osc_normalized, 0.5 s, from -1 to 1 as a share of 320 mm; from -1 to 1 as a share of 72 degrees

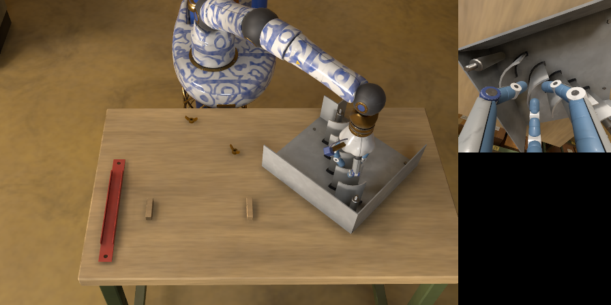R 557 358 971, 1 0 -100, -100 4 -1, 28, tips 0 -23 147, 19 11 147, -19 11 147. Base. Camera 1424 13 2141, -62 2 -79, 2 100 1

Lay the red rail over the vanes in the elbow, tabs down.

[0.027, -0.297, 0.104, 0.007, 0.003, -0.188, -0.17, 0.000, -0.065, 0.000, 0.057, 0.032, 0.000, -0.055, 0.032, 0.000, 0.000, 0.000, 0.000]
